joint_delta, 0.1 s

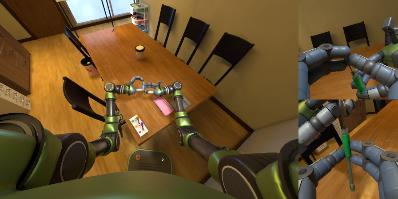R joints -8 21 77 93 -105 18, 589 83 153, 28 96 -9, 95 -29 -14, 5, tips 0 -12 145, 12 10 146, -12 10 146. L joints 11 10 100 88 -102 -3, 599 90 217, 61 -78 15, -70 -62 -35, 0, tips 0 10 129, 12 -6 130, -12 -9 131. Torso joints 519. Base. Camera 104 7 741, 54 5 -84, 9 -100 0

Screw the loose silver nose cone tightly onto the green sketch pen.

R500500500500500500495t500514494i500485493m500488495 L501497496494499488501t500498498i500500500m500503498 B500500500
